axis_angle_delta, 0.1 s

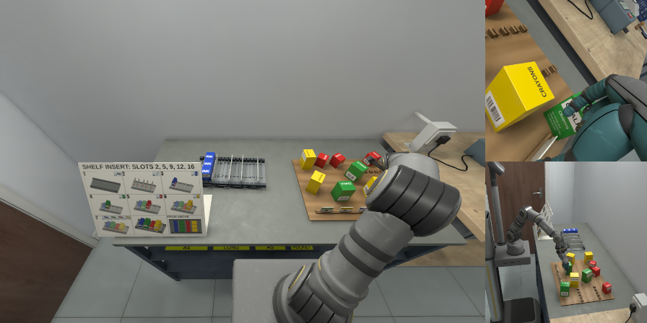R 399 -401 132, 1 2 -100, 19 -98 -1, 36, tips 13 6 104, 13 72 105, 5 37 62. Base. Head 0 46. Camera 20 158 682, 70 0 -72, 0 -100 0

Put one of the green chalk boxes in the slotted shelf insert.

position: -1.4 -7.4 -0.4; rotation: -0.03 0.03 -1.00 17.0; thumb: 0.0 0.0 0.0; index: 0.0 0.0 0.0; middle: 0.0 0.0 0.0
